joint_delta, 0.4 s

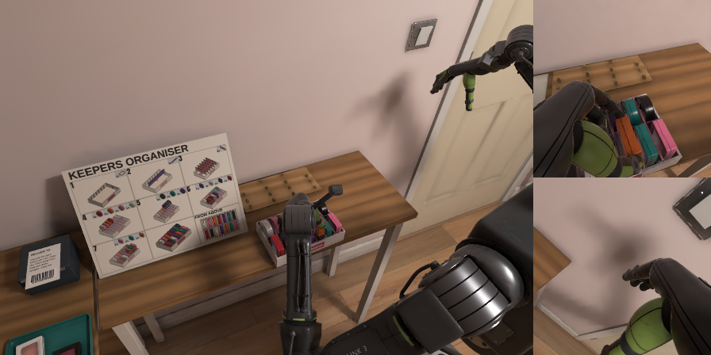R joints 72 64 -33 114 -107 102 -144, 450 -333 1077, 0 0 -100, 100 0 0, 96, tips 15 -12 123, 21 106 124, 4 106 125, -13 107 122, -28 104 102. L joints 16 41 -7 125 62 -79 39, 426 171 888, -8 -53 -84, -99 14 1, 33, tips 16 -13 124, 15 -77 125, 7 -45 63, -10 -42 56, -22 -41 51. Torso joints 353. Base. Camera -24 613 1621, 61 -39 -69, -54 -84 -1

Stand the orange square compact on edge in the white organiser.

L487495485480490514480485t501484498i502515497m500500500r500500500l501501501 B500500500
